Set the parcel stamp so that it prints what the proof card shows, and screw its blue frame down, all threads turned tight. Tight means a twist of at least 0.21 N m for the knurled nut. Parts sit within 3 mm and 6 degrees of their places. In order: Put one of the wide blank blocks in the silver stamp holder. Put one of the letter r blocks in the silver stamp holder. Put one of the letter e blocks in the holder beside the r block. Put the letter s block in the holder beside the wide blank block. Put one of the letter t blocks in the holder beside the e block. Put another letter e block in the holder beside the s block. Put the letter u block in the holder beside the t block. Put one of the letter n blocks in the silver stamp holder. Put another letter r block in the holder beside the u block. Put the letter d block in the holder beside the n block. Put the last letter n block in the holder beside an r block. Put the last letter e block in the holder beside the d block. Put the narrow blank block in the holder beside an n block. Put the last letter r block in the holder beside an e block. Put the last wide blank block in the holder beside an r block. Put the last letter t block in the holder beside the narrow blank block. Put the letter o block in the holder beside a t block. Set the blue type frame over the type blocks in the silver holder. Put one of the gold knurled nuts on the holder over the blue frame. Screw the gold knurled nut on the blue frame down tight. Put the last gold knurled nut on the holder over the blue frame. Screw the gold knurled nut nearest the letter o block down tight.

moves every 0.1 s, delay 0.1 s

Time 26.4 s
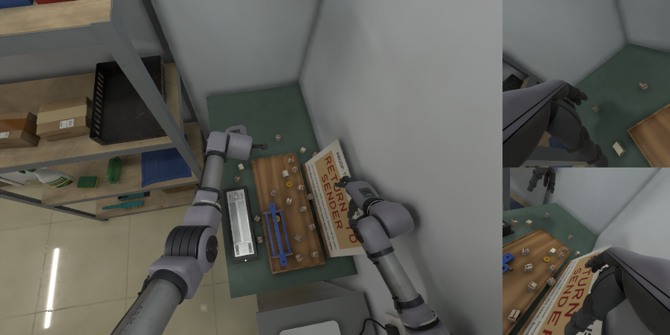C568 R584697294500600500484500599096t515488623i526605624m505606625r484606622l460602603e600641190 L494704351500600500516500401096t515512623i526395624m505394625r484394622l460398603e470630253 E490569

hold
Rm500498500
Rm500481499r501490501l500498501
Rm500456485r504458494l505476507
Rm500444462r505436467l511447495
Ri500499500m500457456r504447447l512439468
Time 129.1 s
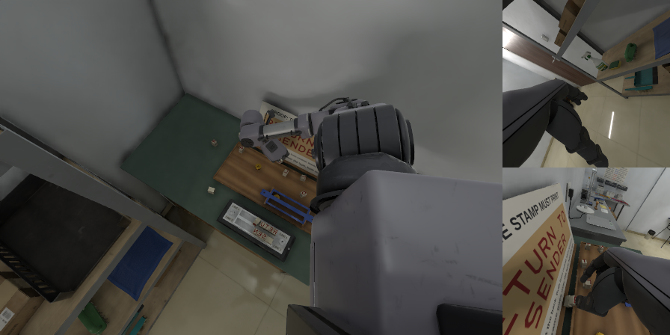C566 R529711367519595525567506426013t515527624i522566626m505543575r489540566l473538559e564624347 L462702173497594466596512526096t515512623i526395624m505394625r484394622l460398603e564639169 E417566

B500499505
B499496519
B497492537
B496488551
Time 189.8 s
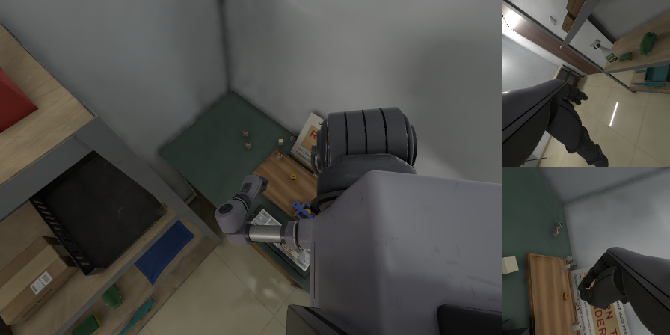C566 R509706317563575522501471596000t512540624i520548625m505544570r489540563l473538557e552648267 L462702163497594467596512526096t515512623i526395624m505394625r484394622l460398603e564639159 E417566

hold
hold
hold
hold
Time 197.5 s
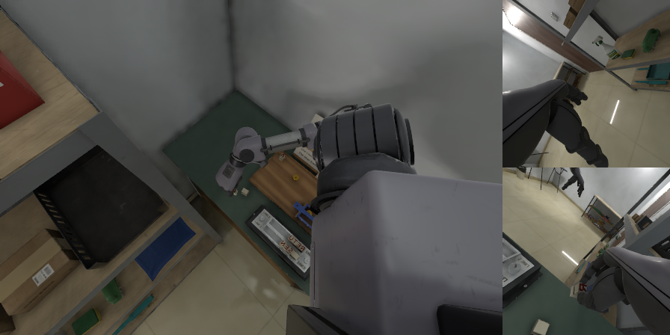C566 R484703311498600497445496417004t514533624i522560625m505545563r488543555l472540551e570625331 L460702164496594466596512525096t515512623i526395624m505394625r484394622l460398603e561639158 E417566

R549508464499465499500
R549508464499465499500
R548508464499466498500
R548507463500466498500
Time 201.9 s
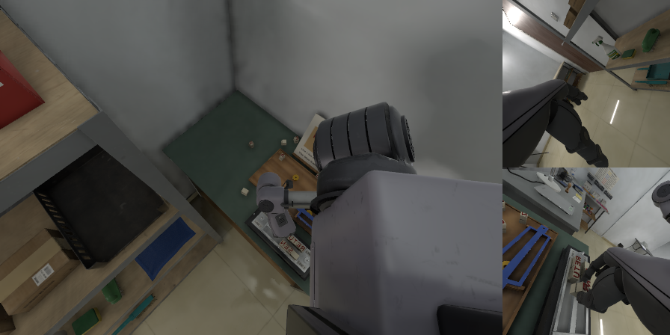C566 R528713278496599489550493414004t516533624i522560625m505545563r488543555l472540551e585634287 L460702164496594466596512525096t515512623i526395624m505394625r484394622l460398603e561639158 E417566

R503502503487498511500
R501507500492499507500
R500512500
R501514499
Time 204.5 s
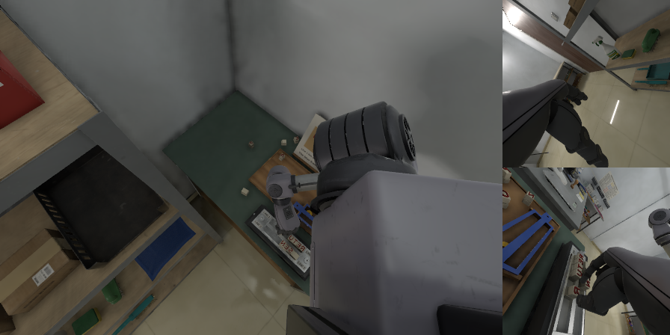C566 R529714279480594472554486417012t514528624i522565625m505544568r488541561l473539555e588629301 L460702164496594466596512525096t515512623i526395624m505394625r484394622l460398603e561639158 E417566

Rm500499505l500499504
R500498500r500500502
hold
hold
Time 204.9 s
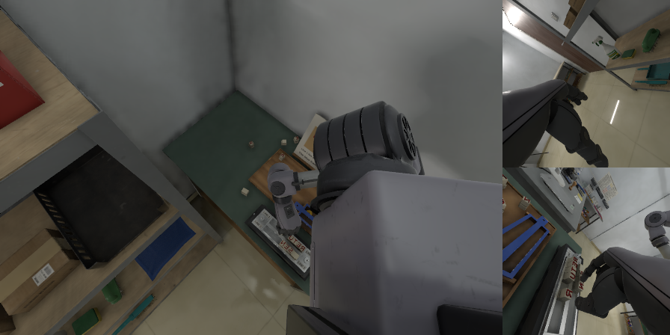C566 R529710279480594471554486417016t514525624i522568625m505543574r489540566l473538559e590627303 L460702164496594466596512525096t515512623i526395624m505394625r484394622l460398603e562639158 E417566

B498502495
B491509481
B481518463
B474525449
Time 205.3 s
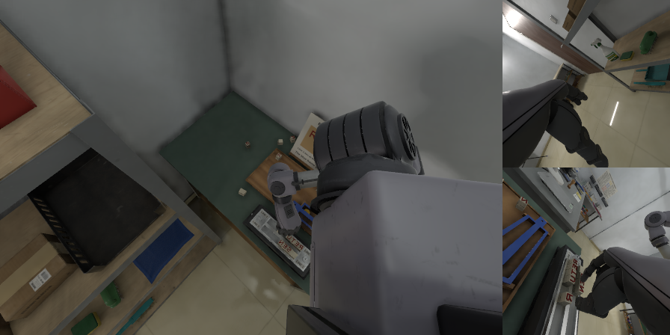C566 R534715286480594472553486417016t514525624i522568625m505543574r489540566l473538559e594631311 L464706171496594466596513524096t515512623i526395624m505394625r484394622l460398603e566644166 E417566

B472528443
B473527446
B479521458
B488512475
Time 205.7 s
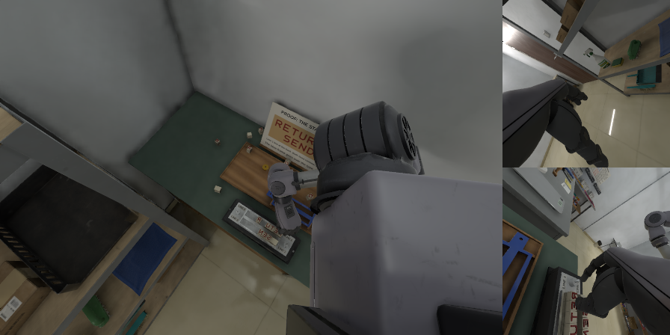C567 R534716283480594471554486417016t514525624i522568625m505543574r489540566l473538559e592632310 L465708168497594466596512525096t515512623i526395624m505394625r484394622l460398603e566645164 E417566

hold
hold
hold
hold
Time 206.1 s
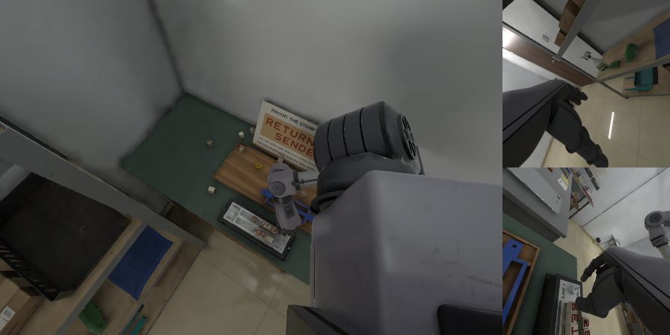C566 R529710289480594471555486417016t514525624i522568625m505543574r489540566l473538559e591627314 L462702173497594466596513526096t515512623i526395624m505394625r484394622l460398603e564639169 E417566

hold
hold
hold
R500492502t501501500i500499500
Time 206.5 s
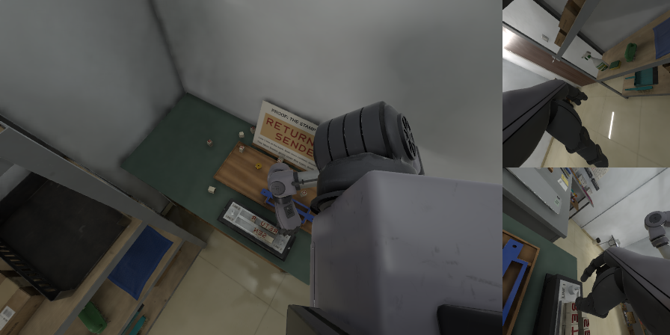C566 R530710289480594471555486417016t514525624i522568625m505543574r489540566l473538559e591627314 L462702173497594466596512526096t515512623i526395624m505394625r484394622l460398603e564639169 E417566

R500485506501499499500t501502500i500498500
R500488521504498497500t501507499i499493499m500500498r500500498l500500499
R499496535507497494500t500500501i500499500m500500501r500499500l500499500
R498502549509496492500t500505499i499495499m500501500r500500499
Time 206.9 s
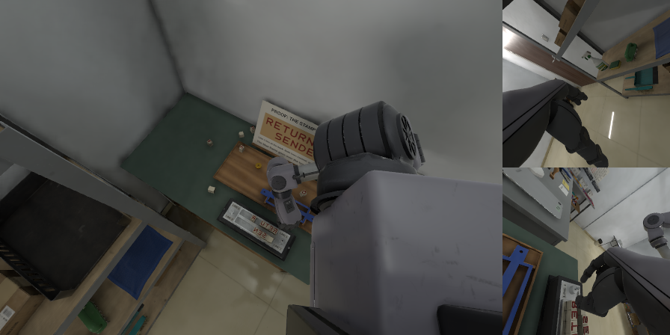C566 R530706295484595475556488418010t515529624i522564625m505543573r489540565l473538559e591624321 L462702173497594466596512526096t515512623i526395624m505394625r484394622l460398603e564639169 E417566

R498506557510496492500t499498501i500503501m500500501r500500501l500500501
R499507562512495491500
R499507561512495491500
R498508561513496491500i500501500
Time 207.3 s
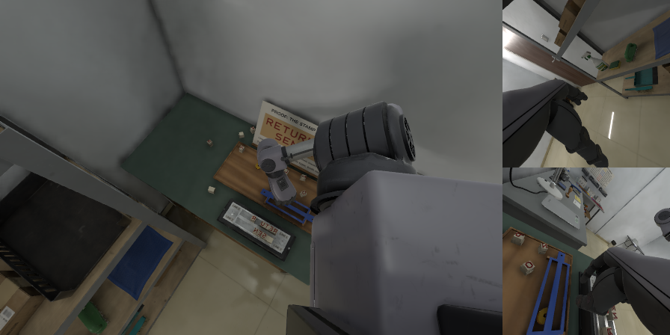C566 R530709323499600491561494421013t515527625i522566626m505543574r489540566l473538560e580620340 L462702173497594466596512526096t515512623i526395624m505394625r484394622l460398603e564639168 E417566

R498508562513496491500t500499500
R499508561513496491500
R499509561513496491500
R499510558513496492500
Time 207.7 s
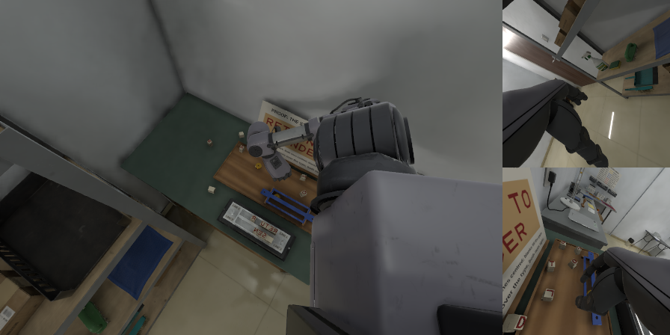C566 R530712348511599508564499423013t514526625i522566626m505543574r489540566l473538560e572622345 L462702173497594466596512526096t515512623i526395624m505394625r484394622l460398603e564639169 E417566

R500514551512497493500
R500523535508498495500
R500529518505499497500
R500526505
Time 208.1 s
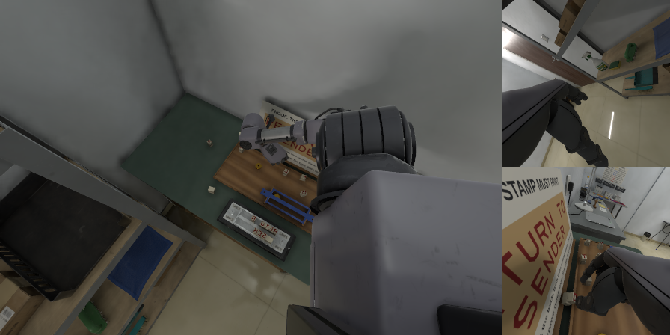C566 R530719368519596521567503425014t515526625i522566626m505543574r489540566l473538560e561629342 L462702173497594466596513526096t515512623i526395624m505394625r484394622l460398603e564639169 E417566

R500518500
R500510499
hold
hold
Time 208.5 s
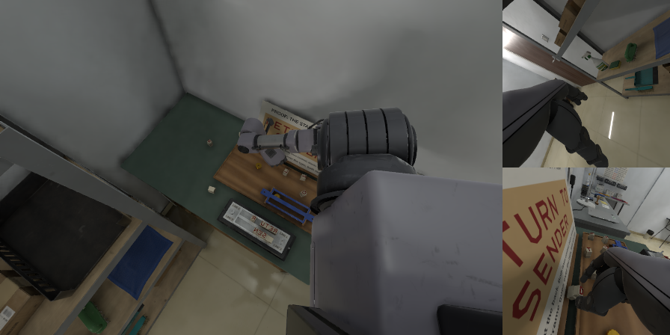C566 R530726368520595523567504426014t514526625i522566626m505543574r489540566l473538560e555635337 L462702173497594466596512526096t515512623i526395624m505394625r484394622l460398603e564639169 E417566

hold
hold
R502507497
R504513496t501503500i500498500
R503515496t501506500i500495500
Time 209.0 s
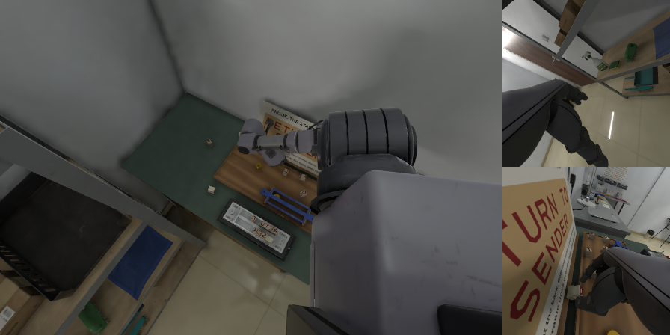C566 R530727368520595523567504426014t515526625i522566626m505543574r489540566l473538560e555636336 L462702173497594466596512526096t515512623i526395624m505394625r484394622l460398603e564639169 E417566

R502513498t500506500
R501508500500499500500t500505500i500494500
Rt500501500i500498500
R500500500t501506498i500494498l500500499
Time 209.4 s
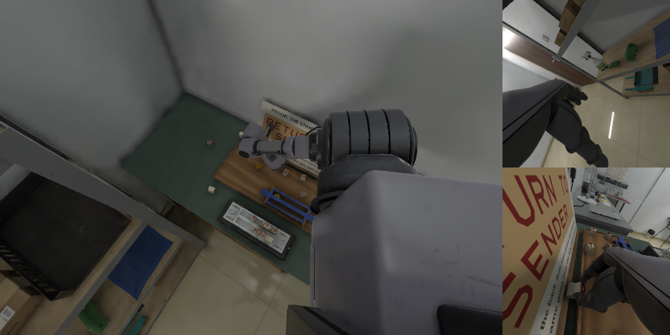C566 R531732367520595523567504426007t515531625i522562626m505543574r489540566l473538560e552638333 L462702173497594466596513526096t515512623i526395624m505394625r484394622l460398603e564639169 E417566

Rt501511496i499489495m500500497r500500497l500500497
Rt502515495i499486494
Rm500500497r500500497
R500499500m500500497r500500497l500500498
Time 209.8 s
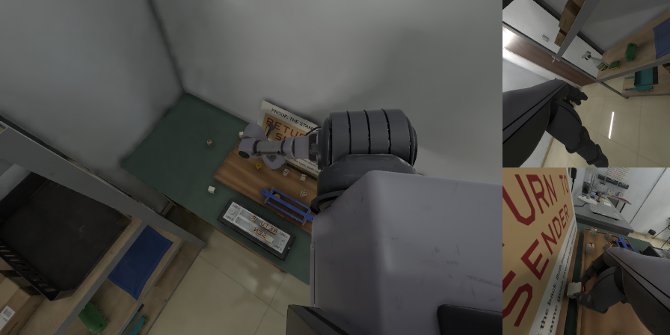C566 R531732367519595523567504426005t514532624i522560625m505543571r489540563l473538557e552638333 L462702173497594466596512526096t515512623i526395624m505394625r484394622l460398603e564639169 E417566

R499492498m500500497l500500498
R498483496500501500500m500500497r500500497l500500498
R495472490498504501500m500500497r500501497l500500498
R491464482496509503500
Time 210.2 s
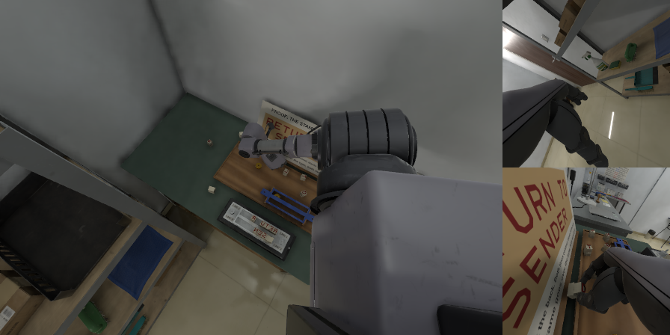C566 R530729366519595523567504426005t514533624i522560625m505543568r489540561l473538555e555637334 L462702173497594466596512526096t515512623i526395624m505394625r484394622l460398603e564639169 E417566

R486469469492517506500m500500497r500501497l500501498
R482479459489524509500
R481487453489528511500
R481491451489530513500t504514496m500501498r500501499l500501498
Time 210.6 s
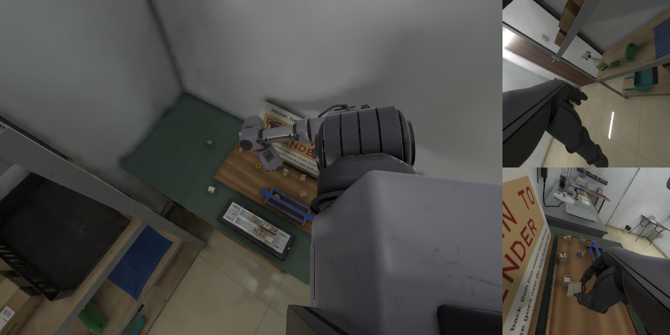C566 R525717353515598510549502413005t514533624i522560625m505543565r488541557l473538553e565626344 L462702173497594466596512526096t515512623i526395624m505394625r484394622l460398603e564639168 E417566

R482494450490531515500
R482494451492531516500
R482495451494530516500
R481495449495531517500
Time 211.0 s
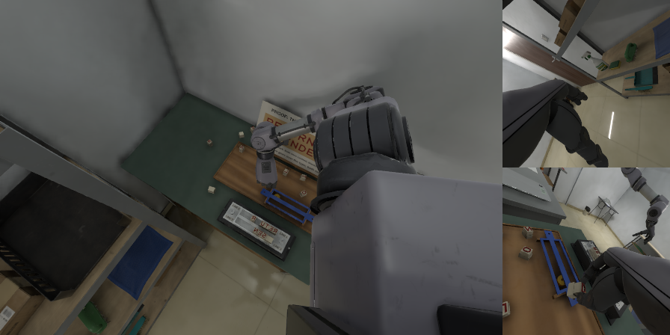C566 R516713332496600495508496400005t515532624i522560625m505544563r488542556l472539551e574615350 L462702173497594466596512526096t515512623i526395624m505394625r484394622l460398603e564639169 E417566

R482496448497532517500
R482495448499532517500
R482495450501531517500
R482495452503530516500
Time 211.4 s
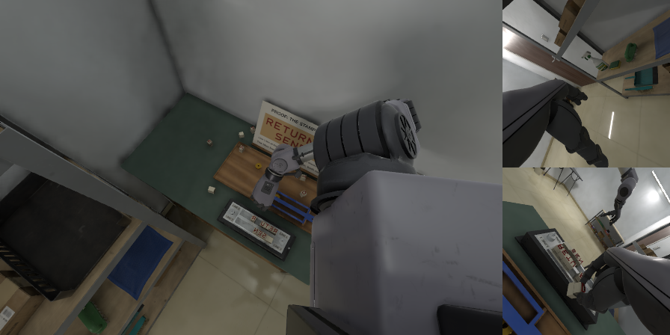C566 R508711310471596499465488407005t515532624i522560625m505544563r488542556l472539551e590616334 L462702173497594466596512526096t515512623i526395624m505394625r484394622l460398603e564639169 E417566

R484496457504527514500
R486499465505522511500
R491504480503514506500
R496508491501506503500
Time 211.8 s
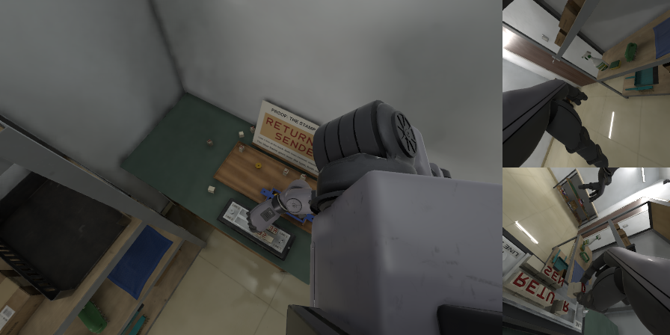C566 R500710293456588518435482426005t515532624i522560625m505544563r488542556l472539551e600622291 L462702173497594466596513526096t515512623i526395624m505394625r484394622l460398603e564639169 E417566

R499506499
hold
hold
hold
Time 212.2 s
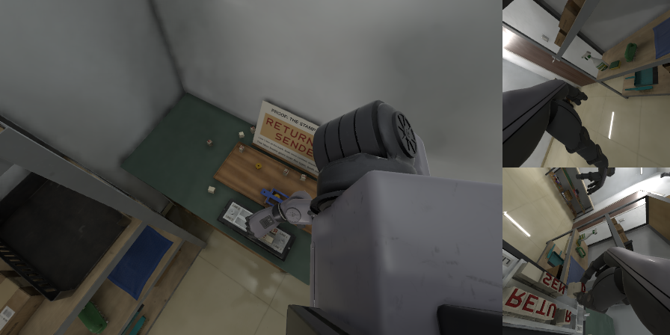C566 R499712291454586521431481430005t515532624i522560625m505544563r488542556l472539551e599623285 L462702173497594466596512526096t515512623i526395624m505394625r484394622l460398603e564639169 E417566

hold
R500503501502501500500
R500506501503501500500
R500510501502501500500
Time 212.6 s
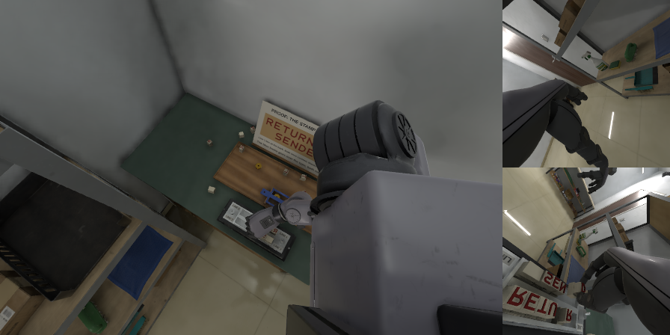C566 R499713291455586524431483430005t515532624i522560625m505544563r488542556l472539551e598624284 L462702173497594466596512526096t515512623i526395624m505394625r484394622l460398603e564639169 E417566

R500513501
R500512500
R500510499
R501508499
